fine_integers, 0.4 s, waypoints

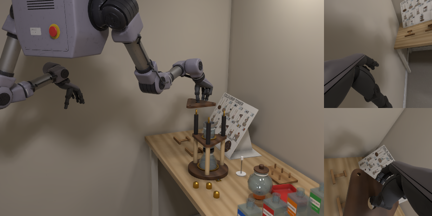R 659 -284 298, -3 0 -100, 98 -17 -3, 38, tips 15 20 124, 23 73 125, 5 73 125, -12 43 56, -28 40 51. L 333 306 291, 0 -1 -100, -100 0 0, 96, tips 15 12 123, 26 -105 124, 5 -106 125, -16 -106 122, -40 -102 103. Base. Camera -827 -835 706, 85 45 -27, 47 -88 -1
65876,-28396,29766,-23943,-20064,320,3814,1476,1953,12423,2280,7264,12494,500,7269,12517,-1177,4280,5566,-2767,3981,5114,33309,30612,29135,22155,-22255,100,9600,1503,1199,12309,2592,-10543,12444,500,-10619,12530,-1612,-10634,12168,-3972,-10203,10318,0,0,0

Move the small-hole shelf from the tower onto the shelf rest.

68129,-26682,28654,-24800,-19305,79,2271,1672,4549,11722,2180,6113,12294,500,6018,12114,-1165,4273,5568,-2737,3956,5105,33319,30623,29141,22141,-22247,112,9600,1500,1195,12310,2592,-10540,12445,500,-10616,12531,-1612,-10633,12168,-3972,-10201,10319,3,8,2
